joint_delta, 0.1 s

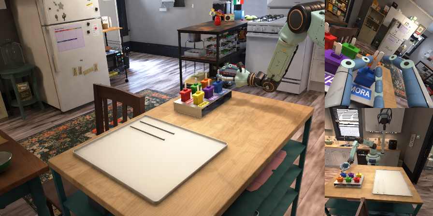R joints 32 58 92 142 71 -73, 685 -270 142, 100 7 0, 7 -100 0, 25, tips 0 -22 146, 17 10 146, -17 10 146. Torso joints 306. Base. Camera -31 920 574, 63 -66 -40, -74 -67 -6

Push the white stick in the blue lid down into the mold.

R500500500500500500505t500499500i503501501m497501501 B500500500
